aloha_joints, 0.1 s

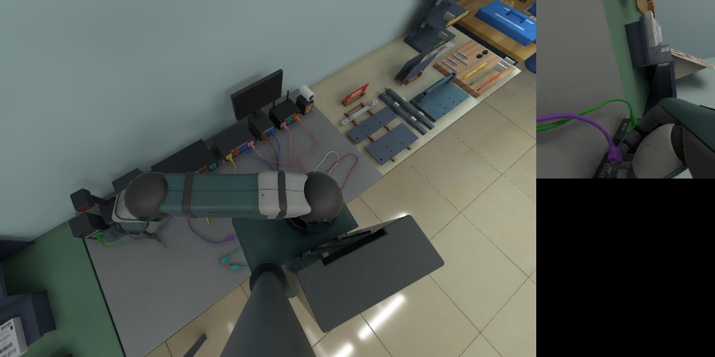R joints -67 76 75 -23 -48, 349 649 48, 56 18 -81, -23 97 6, 3, tips 15 33 124, 16 59 126, 7 45 63. Torso joints 778. Base. Head -24 69. Camera -9 150 903, 33 -15 -93, -41 -91 0
[-1.173, 1.321, 1.306, -0.401, -0.830, 0.03, 0.015, 0.033, 0.124, 0.016, 0.059, 0.126, 0.007, 0.045, 0.063, 0.778, 0.000, 0.000, 0.000, -0.427, 1.200]

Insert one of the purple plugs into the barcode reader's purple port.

[-1.168, 1.323, 1.296, -0.393, -0.833, 0.00, 0.017, 0.049, 0.119, 0.019, 0.044, 0.121, 0.007, 0.045, 0.063, 0.778, 0.000, 0.000, 0.000, -0.426, 1.200]
